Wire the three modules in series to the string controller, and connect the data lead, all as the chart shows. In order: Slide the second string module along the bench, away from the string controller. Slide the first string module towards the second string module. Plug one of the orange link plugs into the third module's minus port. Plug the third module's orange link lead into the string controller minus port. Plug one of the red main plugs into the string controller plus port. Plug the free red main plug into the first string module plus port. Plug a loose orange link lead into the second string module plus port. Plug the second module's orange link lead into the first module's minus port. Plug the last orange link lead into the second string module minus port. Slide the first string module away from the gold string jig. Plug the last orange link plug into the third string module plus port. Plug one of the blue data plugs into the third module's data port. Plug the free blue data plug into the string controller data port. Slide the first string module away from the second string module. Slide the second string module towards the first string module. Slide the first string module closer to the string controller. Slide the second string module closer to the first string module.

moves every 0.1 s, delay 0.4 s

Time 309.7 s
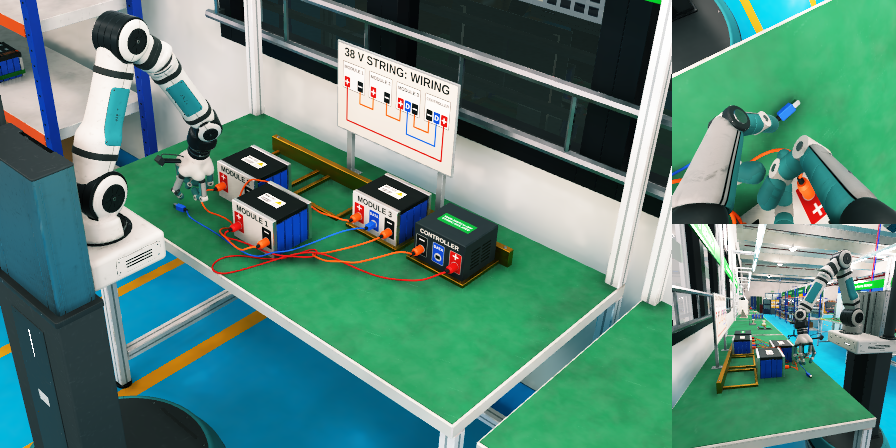C534 R401835796470593521558500582035t500476645i480506593m515521647r485521647l474492608e384697731

R488499511 B500483500
R488499512 B500482500
R488499511 B500482500
R488499510 B500483500
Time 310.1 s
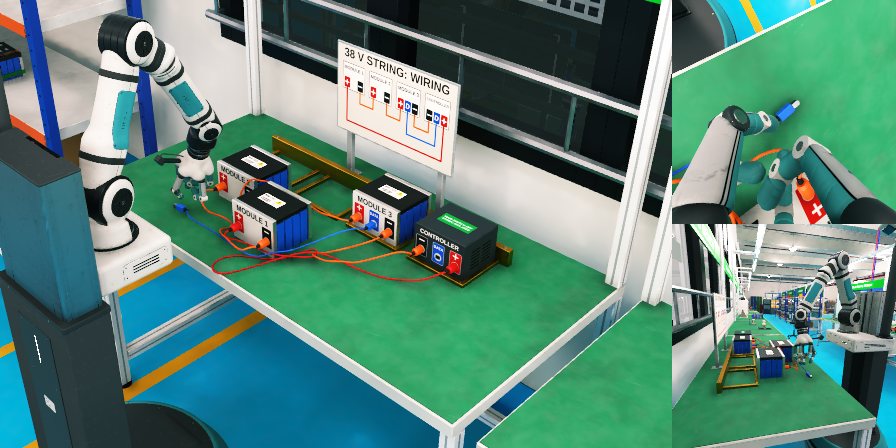C534 R400835796470593521558500582035t500476645i480506593m515521647r485521647l474492608e388697728

R488499510 B500484500
R488499511 B500484500
R489499511 B500484500
R489499510 B499484500
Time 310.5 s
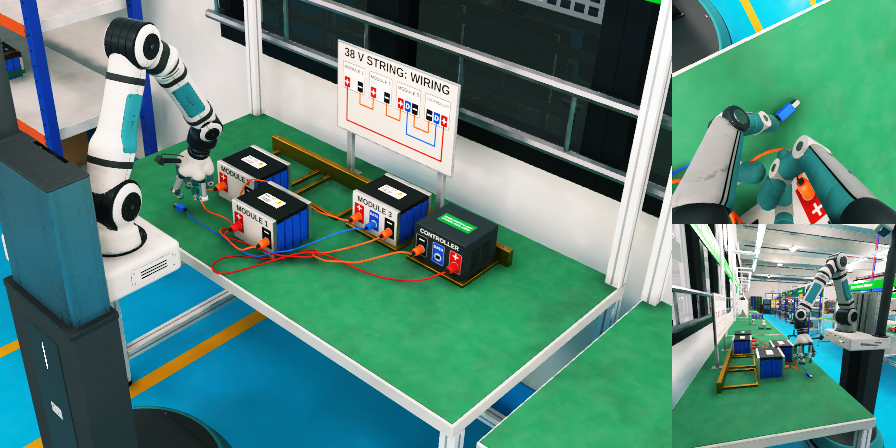C534 R401835796470593521558500582035t500476645i480506593m515521647r485521647l474492608e391698725

R489499509 B499484500
R490498509 B500484500
R490499509 B500485500
R490500509 B500486500
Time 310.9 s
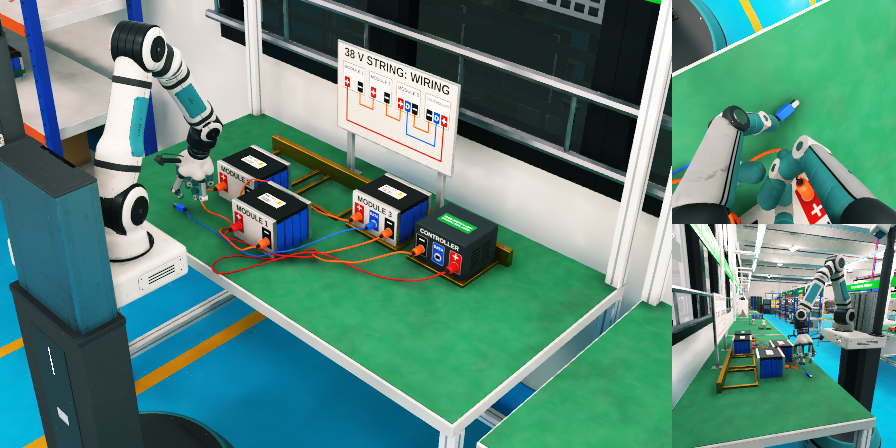C534 R401835797470593521558500582035t500476645i480506593m515521647r485521647l474492608e395699722

R490499509 B500487500
R491498508 B500487501
R492499507 B500488501
R492499506 B500489500
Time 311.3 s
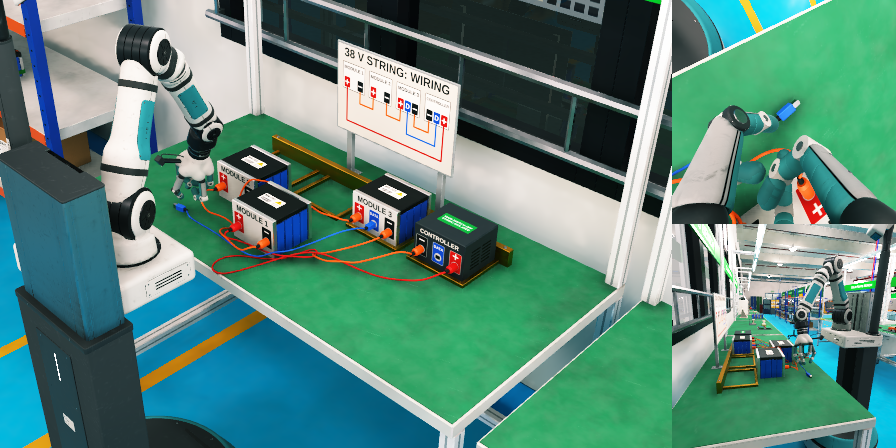C534 R401835796470593521558500582035t500476645i480506593m515521647r485521647l474492608e398700720

R493499507 B500490499
R493499506 B500490500
R494499505 B500491500
R494498504 B500491500
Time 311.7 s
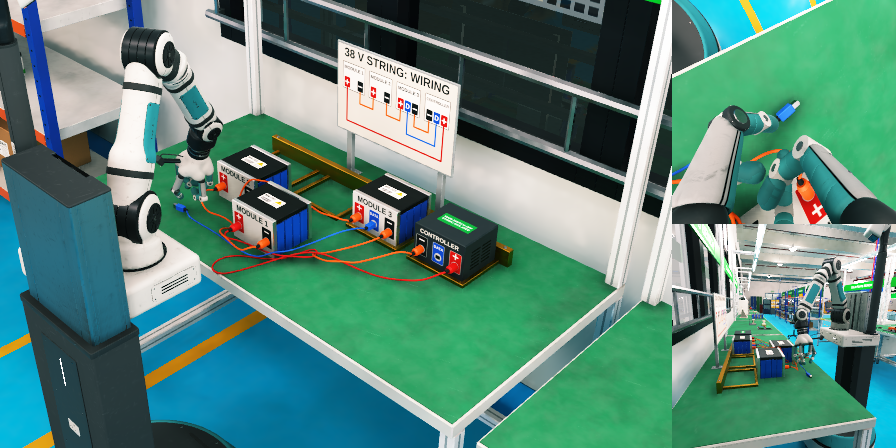C534 R400835796470593521558500582035t500476645i480506593m515521647r485521647l474492608e401700718

R495499504 B500492500
R496499503 B500494500
R496499503 B500495500
R496499502 B500496500
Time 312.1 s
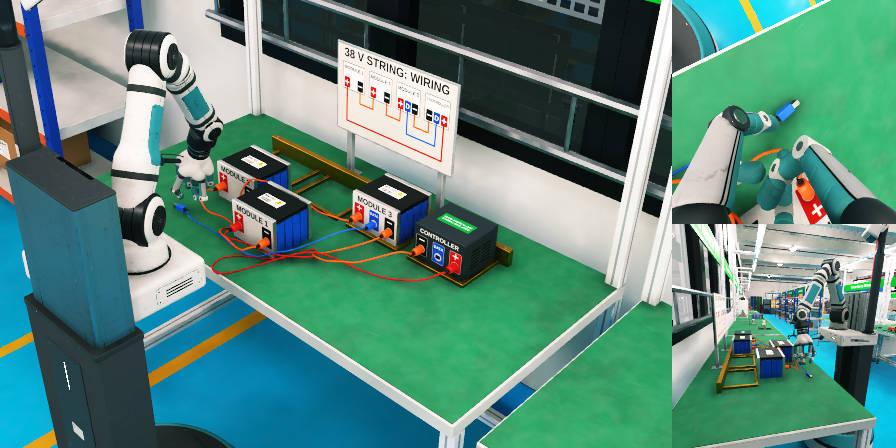C534 R401835797470593521558500582035t500476645i480506593m515521647r485521647l474492608e403701717

R498499501 B499496500
R499499500
R499499499 B500498500
hold
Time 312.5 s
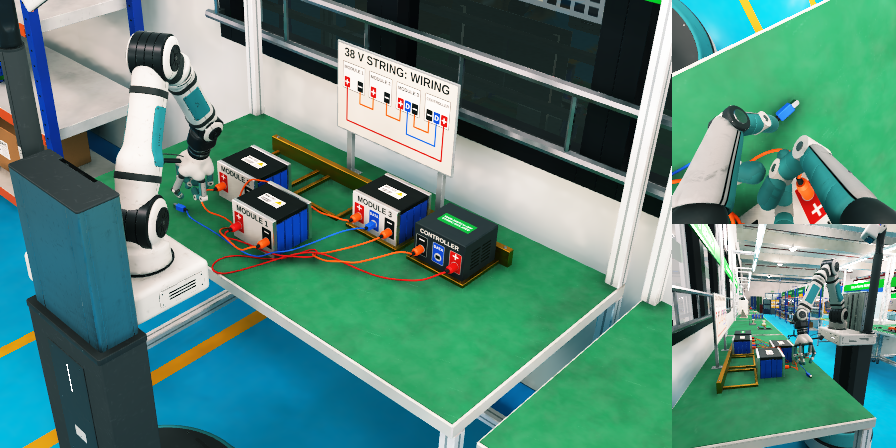C534 R400835797470593521558500582035t500476645i480506593m515521647r485521647l474492608e404702716

hold
hold
hold
R497510501500499500500t500499501
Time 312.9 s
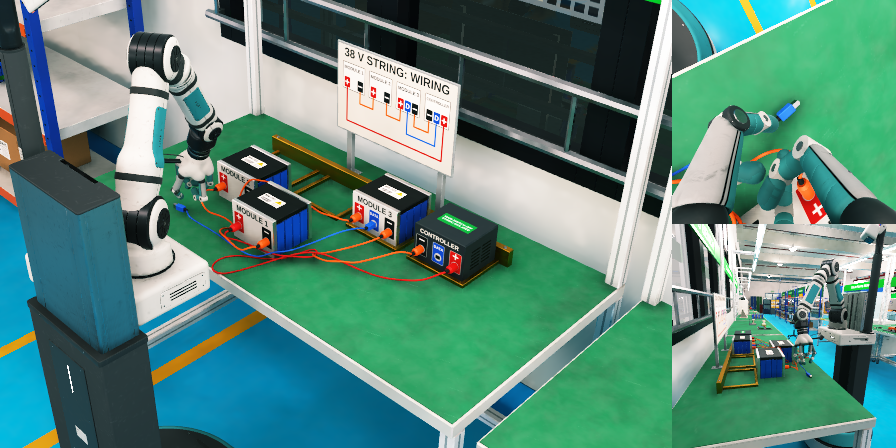C534 R401835796470593522558500582035t500476645i480506593m515521647r485521647l474492608e404702715

R494520503500498501500
R493523504
R494519504
R494517503
R494515502
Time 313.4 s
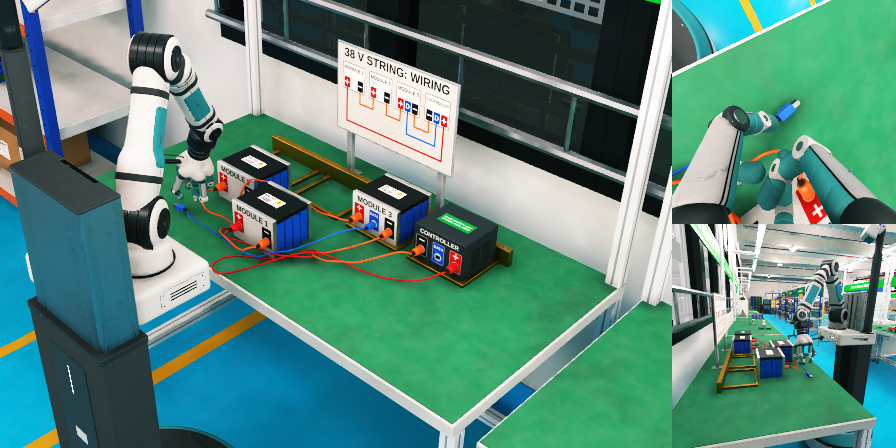C534 R400837797470593521557500582035t500476645i480506593m515521647r485521647l474492608e405703717

R496509501t500499500
hold
Rr497503502
Rt500499501r495504503
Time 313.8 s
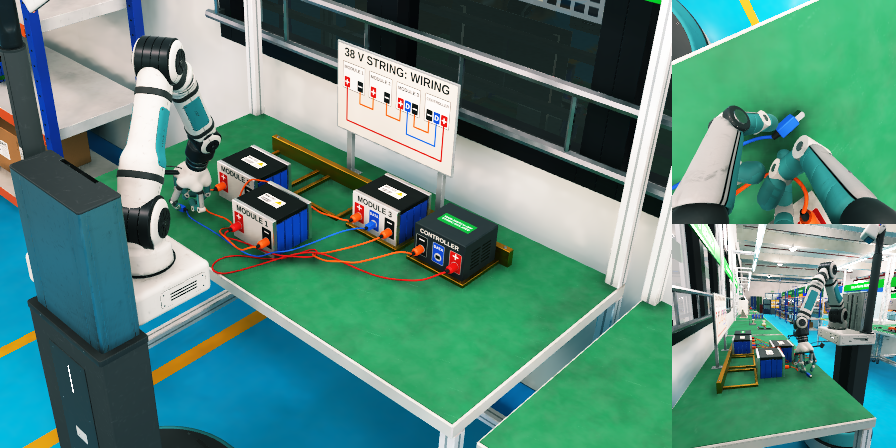C534 R397846799469593521556501583035t500475646i480506593m515521647r485521647l474492608e405708724

Rt500509501m496495500r497502503
Rt500506504m495493499r503494500
Rt500506503m493490496
Rt500510500m493489494r503495500
Rt500513497m493490494r501497500
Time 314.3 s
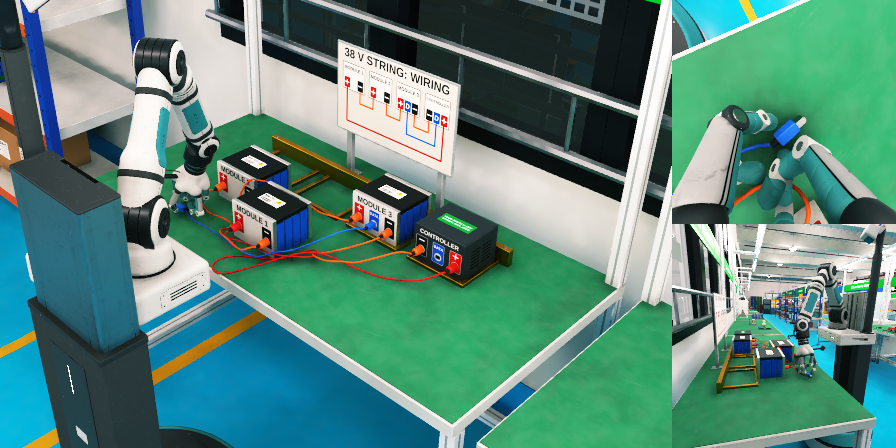C534 R396849799469593521556500583035t500474646i480506593m515521647r486520646l474492608e405709726

Rt500516494m493491495r501498500
Rt500519491m494491495r501498500
Rt500522487m494490494r502497500
Rt500522487r502496500
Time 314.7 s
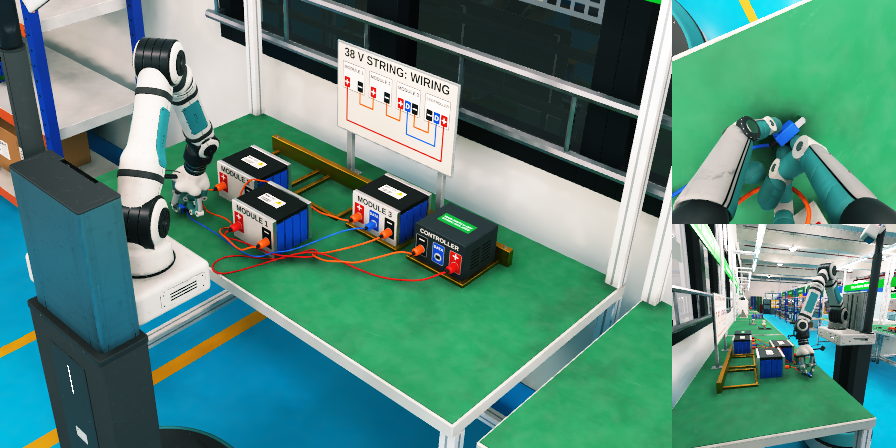C534 R396849799469593521556500583016t500484649i480506593m508511643r489515646l474492608e405709726

hold
Rm496488493
Rt500520488r501496499
hold
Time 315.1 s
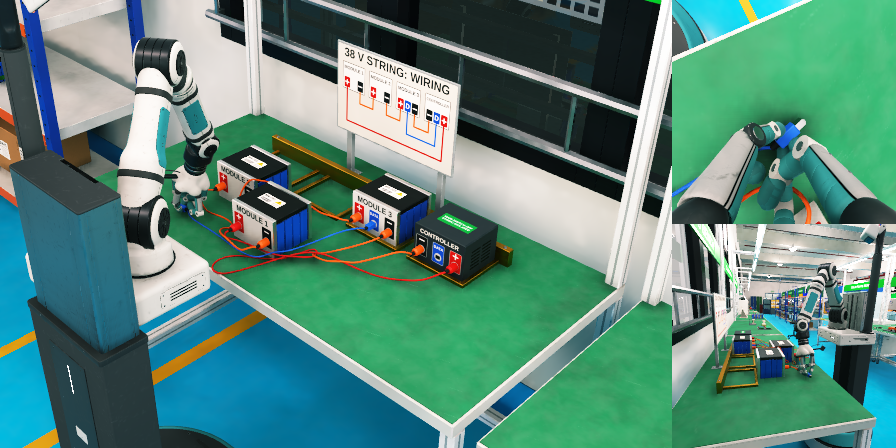C534 R396849799469593521556500583013t500489649i480506593m506513644r490514646l474492608e405709726

R500498499
R500490499501500498500
R499481497501500495500
R498482494502502489500t500504496r502495498
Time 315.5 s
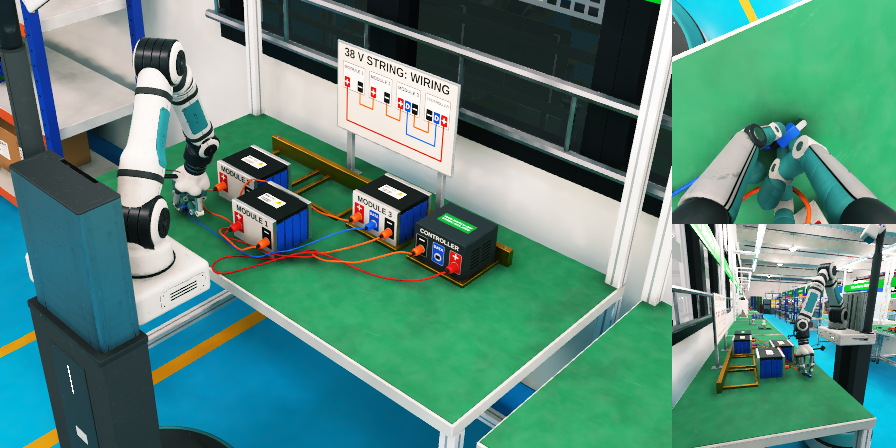C534 R396849799469593521556500583012t500489649i480506593m506513644r490514647l474492608e405709726

R497489492503503483500t500502497
R496493493504502483500t500501497r503494499
R497494495503501487500t500507494
R498495495503502489500t500514491m497492495
